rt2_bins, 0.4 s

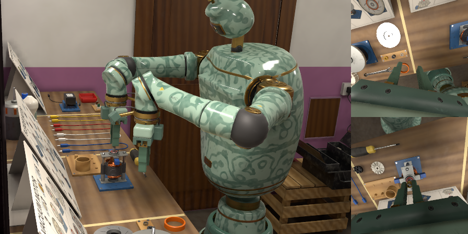R 485 -5 144, 1 0 -100, 1 100 0, 14. L 463 247 170, 0 0 -100, -44 -90 0, 39. Base. Camera 829 1399 682, -35 -89 -30, -94 34 7

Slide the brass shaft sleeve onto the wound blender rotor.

0 128 128 120 128 128 128 237 128 128 128 128 128 128 165 128 128 128
